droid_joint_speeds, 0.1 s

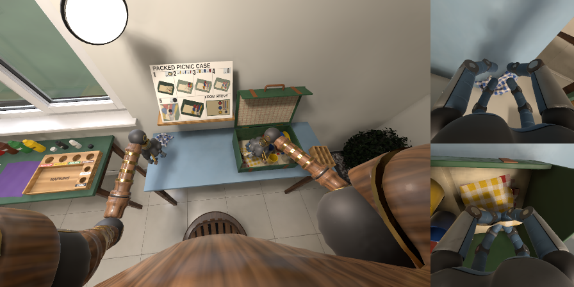R joints -94 -46 69 106 46 -73 -16, 564 -328 103, 17 16 -97, 68 69 24, 5, tips 0 -14 173, 10 -3 172, -2 11 172, -10 1 171. L joints 77 24 -85 104 22 -95 -8, 616 321 136, 18 -1 -98, -92 37 -17, 36, tips 0 28 179, 28 0 179, 0 -28 179, -28 0 179. Torso joints 556. Base. Camera 105 -10 1006, 53 -7 -84, -13 -99 0

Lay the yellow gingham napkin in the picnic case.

[0.05, -0.06, -0.17, -0.02, -0.04, 0.11, -0.06, 1.00, 0.000, 0.000, 0.000, 0.000, 0.000, 0.000, 0.000, 0.000, 0.000, 0.000, 0.000, 0.000, 0.00, 0.00, 0.00, 0.00, 0.00, 0.00, 0.00, 0.81, 0.000, 0.000, 0.000, 0.000, 0.000, 0.000, 0.000, 0.000, 0.000, 0.000, 0.000, 0.000, -0.002, 0.000, 0.000, 0.00]
